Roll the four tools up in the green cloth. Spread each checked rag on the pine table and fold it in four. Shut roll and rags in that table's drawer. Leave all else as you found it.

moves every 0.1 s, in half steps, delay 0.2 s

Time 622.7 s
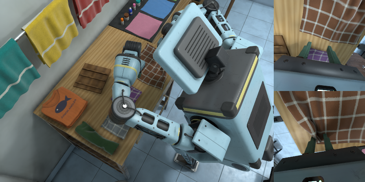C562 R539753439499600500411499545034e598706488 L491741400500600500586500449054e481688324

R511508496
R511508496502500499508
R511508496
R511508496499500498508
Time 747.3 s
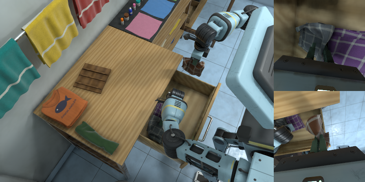C562 R573725409500600500548500588004e637685448 L531792347469587461538549578025e535716298

L507486508504500498500
L508484511505500497500
L509480513507500496500
L509478513509500495500
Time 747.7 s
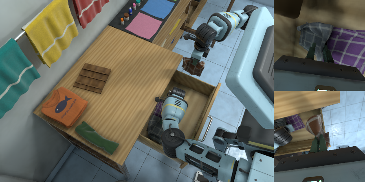C562 R573725409500600500548500588004e637685448 L532789349471588463539546580025e534714298

L508474511508500493500
L508472507510500493503
L505468504511502494500
L502468499511502494500
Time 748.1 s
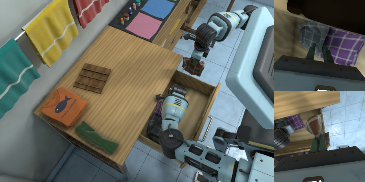C562 R573725409500600500548500588004e637685448 L534783351475592471542538583028e531712296

L502466495510500493500
L500464491508500493504
L499462489508500493500
L498460488510500493500e480476468
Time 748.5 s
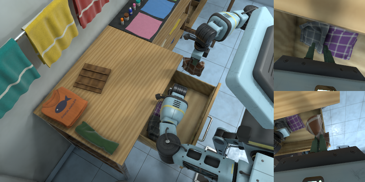C562 R573725409500600500548500588004e637685448 L534775350479595478544530585032e527709290

L497460486510502493500
L494458485510502493504
L493460483510500493500
L490458482508500493500
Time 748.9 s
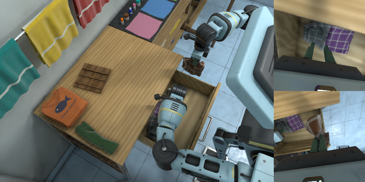C562 R573725409500600499548500588004e637685448 L534767347484597484546522586036e523704282

L488456477508500493500
L481452474508500493505
L476450468505500493500
L471448463505500493503
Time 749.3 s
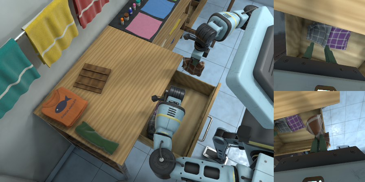C562 R573725409500600499548500588004e637685448 L530756342489599491547513588041e520700273

L465448460505500493500e487468439
L460448456505502493503
L456452453505502493500
L456456453508500493503
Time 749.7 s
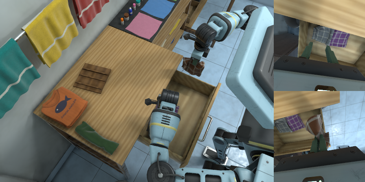C562 R573725409500600500548500588004e637685448 L522744332495600496548506588047e517694260

L457464455508500493500
L455470458505500493500
L448478462
L442484463500500500503
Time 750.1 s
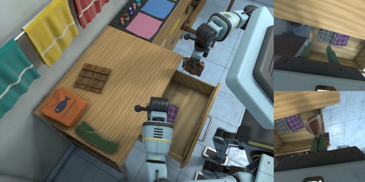C562 R573725409500600500548500588004e637685448 L512737323500600501548499588050e518691247

L431486465
L420486466e502484483
L413488470
L408490472500502500503
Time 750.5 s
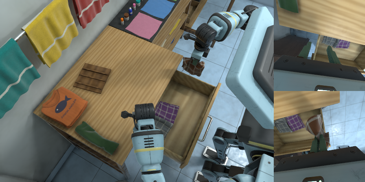C562 R573725409500600500548500588004e637685448 L496734315500600501548499588053e518689242

L410492476
L415490478
L424492482
L435494485498500501504
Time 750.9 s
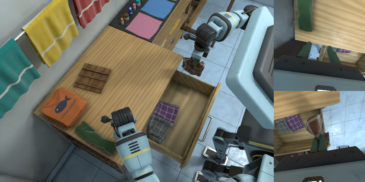C562 R573725409500600500548500588004e637685448 L479732310501600501549499587056e518687244

L454496491
L470498496
L486500499501502502500
hold
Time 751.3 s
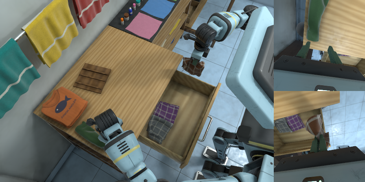C562 R573725409500600500548500588004e637685448 L468731308501600500549499587060e517686249

hold
hold
R498512496 L500500500
R495526491
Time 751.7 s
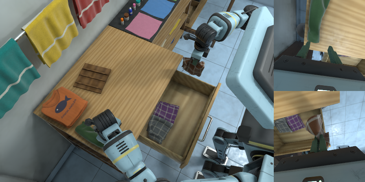C562 R573725409500600500548500588004e637685448 L468731308500600501550499587060e517686249

R492542486
R491554484
R492560486
R494558489
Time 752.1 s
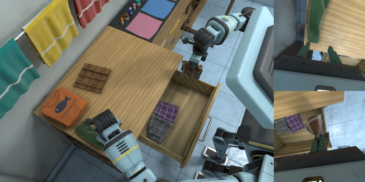C562 R571736406500600500548500588004e635690448 L468731308500600501550499587060e517686249

R497552495
R501548502
R503544505503500501500
R502542508e504510500
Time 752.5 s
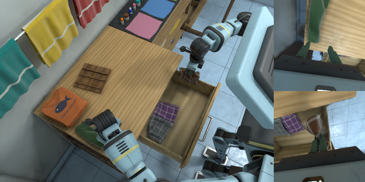C562 R570747405500600500548500588004e635695447 L468731308500600501550499587060e517686249

R504542507
R502540508
R502540508503500501500
R500540509
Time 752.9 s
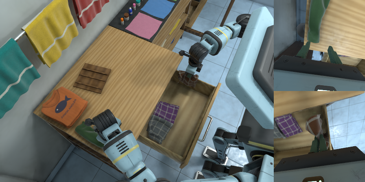C562 R571756407500600501548499588004e636698447 L468731308500600501550499587060e517686249

R497540511504500500500
R492542511506500499500
R491538512508500498500
R488532511508500498500
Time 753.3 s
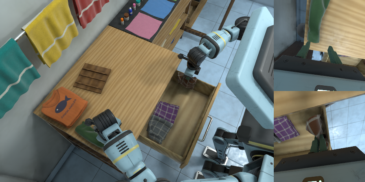C562 R570764409500600504548496588004e636702446 L468731308500600501550499587060e517686249

R488526504508500498500
R488520495510500497500
R485516485510500497500
R481514478510500497500
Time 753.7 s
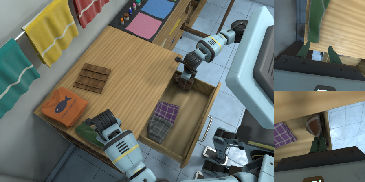C562 R567771409503599511548489587004e631705444 L468731308500600501550499587060e517686249

R482512476512500496500e456504478
R483514477512500496500e455502476
R483516477512500496500
R486518478511500494500
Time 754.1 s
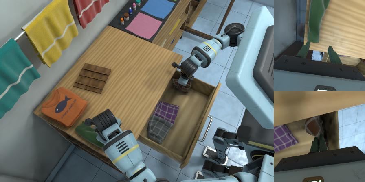C562 R563774404506598519548480586004e622706439 L468731308500600501550499587060e517686249

R487520480511500494500
R487520480512502496500
R487522480512502496500
R487522480512500496500
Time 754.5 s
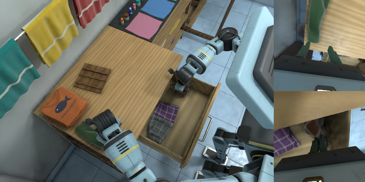C562 R561778400509596526547472584004e614709433 L468731308500600501550499587060e517686249

R488522477511500494500
R488522477509500495500
R486522478509500495500
R486522478509500495500
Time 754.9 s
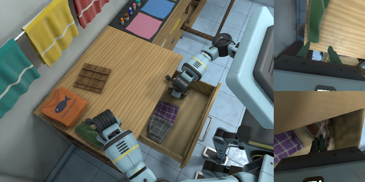C562 R558783396513593534546464581004e607713426 L468731308500600501550499587060e517686249

R487520480509500495500
R490518481509500495500
R490518481507500496500
R490518481505500497500
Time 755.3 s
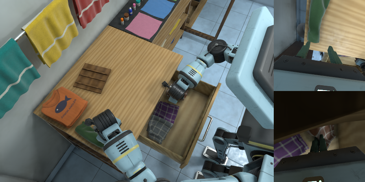C562 R555788391517590540545456578004e601716418 L468731308500600501550499587060e517686249

R490516481505500497500
R490514481
R490514482504500498500
R492512486504500498500
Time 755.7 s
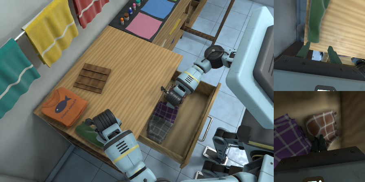C562 R552791386519588543544453576004e597718411 L468731308500600501550499587060e517686249

R494508489505500497500
R496506493
hold
hold
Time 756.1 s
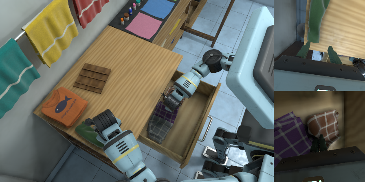C562 R551793384520587546544450575004e595720406 L468731308500600501550499587060e517686249

hold
R504498503502500499510e497492504
R506494506502500499516
R506494506
R505494504500502500504
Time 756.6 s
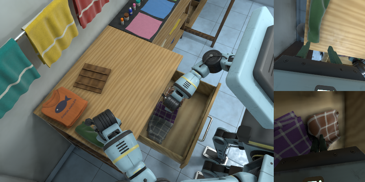C562 R552792385520586546543450575020e595719407 L468731308500600501550499587060e517686249

R503494501498500501500
R501494497496500502500
R498492492495500503500
R494490489495500503500
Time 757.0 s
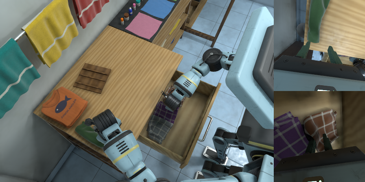C562 R552791385520587545544451575024e596718409 L468731308500600501550499587060e517686249

R492490486493500504500
R491488484493500504500
R493482483491500505500
R493478483489498506500
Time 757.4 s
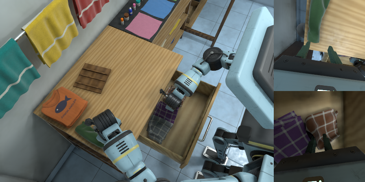C562 R551789383518589541545455577024e596717409 L468731308500600501550499587060e517686249

R493474488488498507500
R494472489488500507500
R497472495488500507500
R503472501489500506500
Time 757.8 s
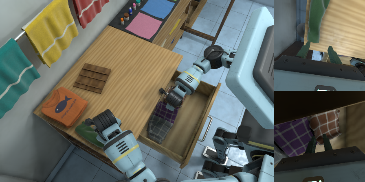C562 R550783379513594533547465581024e597715413 L468731308500600501550499587060e517686249

R506472511489500506500
R508472514488500507500
R509472516487498505500e525482539
R510472519487498505500
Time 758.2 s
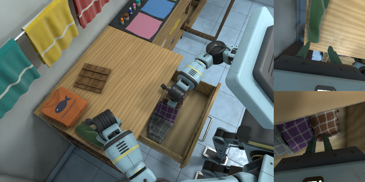C562 R551777381508597524548475584024e601713420 L468731308500600501550499587060e517686249

R511472521488500507500
R511472521488500507500
R513470525488500502500
R513470529488500502500
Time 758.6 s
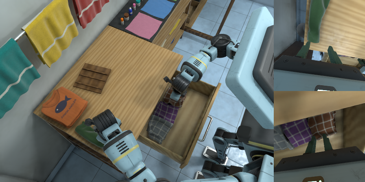C562 R553771385503599515548485587024e608710428 L468731308500600501550499587060e517686249

R514468534488500502500
R515470535488500502500
R511476528488500502500
R508484519488500502500
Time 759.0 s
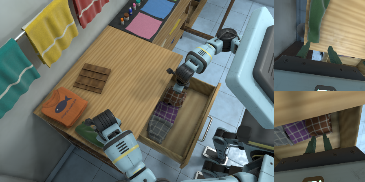C562 R556764392501600506548495588024e617707436 L468731308500600501550499587060e517686249

R505492509
R502498504497500499500
hold
hold
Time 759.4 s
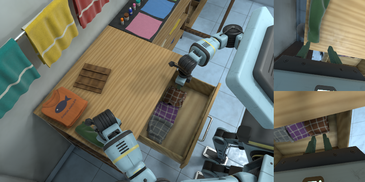C562 R557761394500600500548500588024e621706438 L468731308500600501550499587060e517686249

R500500500 L491504500
L482508501
L471516502
L462522505
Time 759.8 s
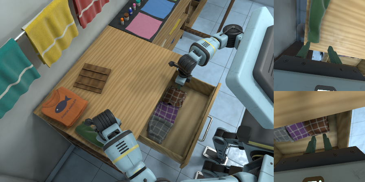C562 R557761395500600500548500588024e621706438 L466731308500600501550499587060e517686251

L455524506
L450526504
L450526504
L457522505
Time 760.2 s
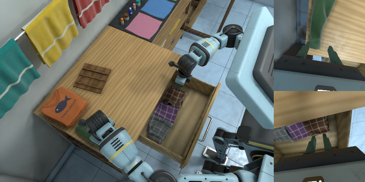C562 R557761395500600500548500588024e621706438 L458736309501600501550499587060e517687261

L468516504
L479510502
L489504501
hold
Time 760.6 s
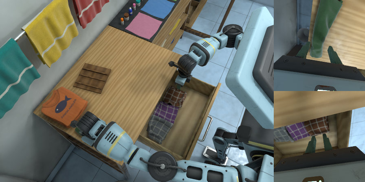C562 R557761395500600500548500588024e621706438 L450740309501600501550499587060e519686276

hold
hold
hold
hold
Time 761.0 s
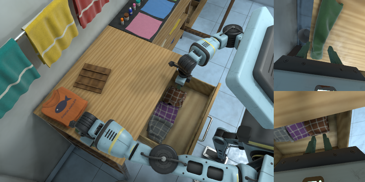C562 R557761395500600500548500588024e621706438 L449741309500600501550499587060e519686277

L498500501
hold
hold
hold
L500506500
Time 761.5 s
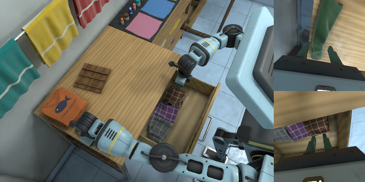C562 R557761395500600500548500588024e621706438 L448741310500600501550499587060e519686278

L498512501501500502500
L498522501502500504500
L499530498
L499536498502500504500
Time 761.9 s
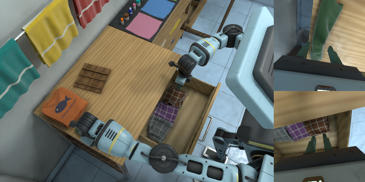C562 R557761395500600500548500588024e621706438 L448743310498600501550500587060e519687276

L499536498
L499536498502500504500
L498532501
L497524499501500502500
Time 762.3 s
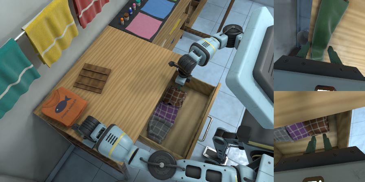C562 R557761395500600500548500588024e621706438 L448752309496600503550500587060e518692272

L499514503502500504500
L500506500
hold
hold
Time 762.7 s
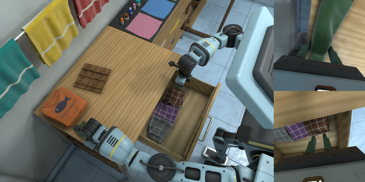C562 R557761395500600500548500588024e621706438 L448754309494600503550500587060e518694270

hold
L502500499502500499497
hold
hold
L500500500499500498497
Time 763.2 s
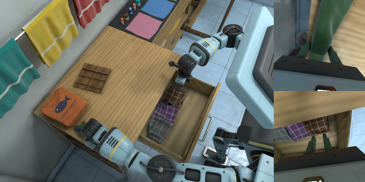C562 R557761395500600500548500588024e621706438 L448754309494600504550499587057e518694269

hold
L498500501500500500497
hold
L500500500500500500497
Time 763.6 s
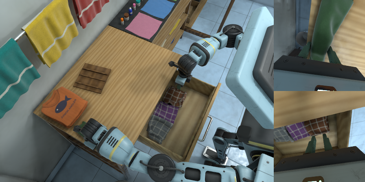C562 R557761395500600500548500588024e621706438 L448754309495600504550499587051e518694271

hold
L500500500500500500497
hold
L500500500500500500497
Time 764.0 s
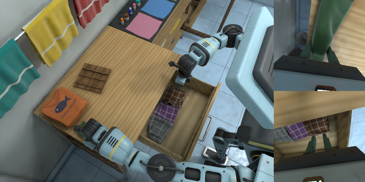C562 R557761395500600500548500588024e621706438 L448754309495600504550499587045e518694271

hold
L500500500500500500497
hold
L500500500500500500497
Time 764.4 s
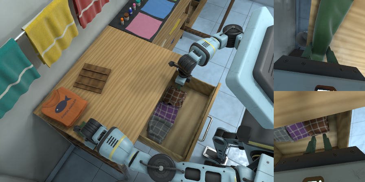C562 R557761395500600500548500588024e621706438 L448754309495600504550499587041e518694271

hold
hold
hold
hold
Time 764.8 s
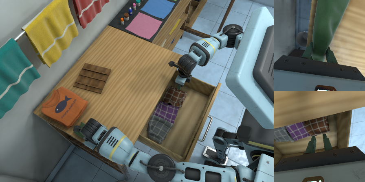C562 R557761395500600500548500588024e621706438 L448754309495600504550499587040e518694271

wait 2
L500498500
L502492499e498490492
L503484501
L504478500
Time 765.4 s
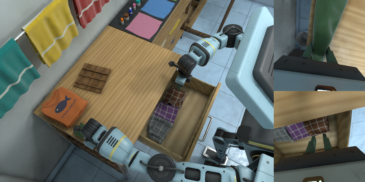C562 R557761395500600500548500588024e621706438 L448754309495600504550499587040e518693270

L505474502
L504472500
L504474500
L504476500
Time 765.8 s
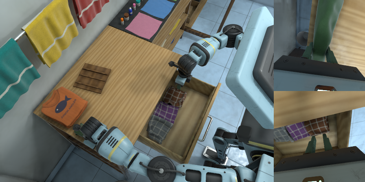C562 R557761395500600500548500588024e621706438 L449748309495600503550500587040e518691267

L504482503
L503488501
hold
hold
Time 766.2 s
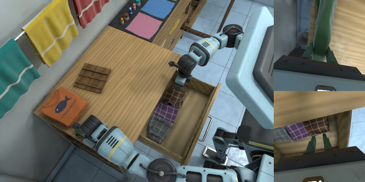C562 R557761395500600500548500588024e621706438 L450744309495600504550499587040e517690266

L500500500
hold
hold
hold
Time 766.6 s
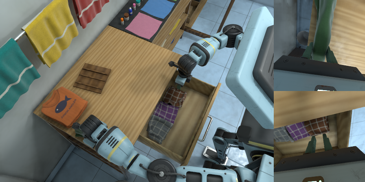C562 R557761395500600500548500588024e621706438 L450744309495600504550499587040e517689266

hold
hold
hold
hold
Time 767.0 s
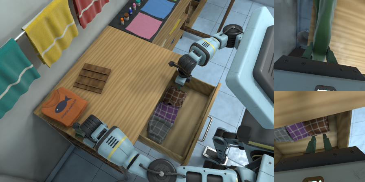C562 R557761394500600500548500588024e621706438 L450744309495600504550499587040e517689266

hold
hold
hold
hold
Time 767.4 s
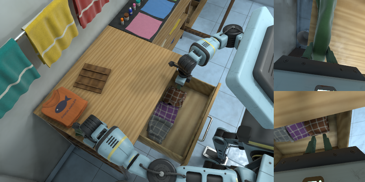C562 R557761395500600500548500588024e621706438 L450744309495600504550499587040e517689266

hold
hold
hold
hold
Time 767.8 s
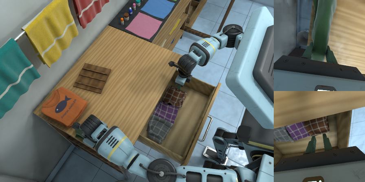C562 R557761395500600500548500588024e621706438 L450744309495600504550499587040e517689266

hold
hold
hold
hold
